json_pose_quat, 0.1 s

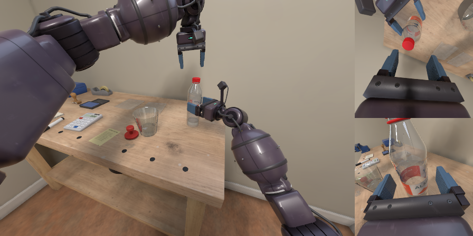R 824 110 118, 50 87 -2, 87 -50 0, 94. L 819 147 286, 19 -5 -98, -25 96 -10, 66. Camera 316 30 338, 82 29 -50, 33 -94 0
{"right": {"position": [0.824, 0.110, 0.118], "rotation": [0.352, -0.618, -0.357, -0.605], "gripper": 0.094}, "left": {"position": [0.819, 0.147, 0.286], "rotation": [0.091, -0.130, 0.987, -0.039], "gripper": 0.066}}

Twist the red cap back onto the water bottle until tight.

{"right": {"position": [0.808, 0.082, 0.128], "rotation": [0.353, -0.618, -0.357, -0.605]}, "left": {"position": [0.806, 0.160, 0.298], "rotation": [0.161, -0.128, 0.977, -0.059]}}
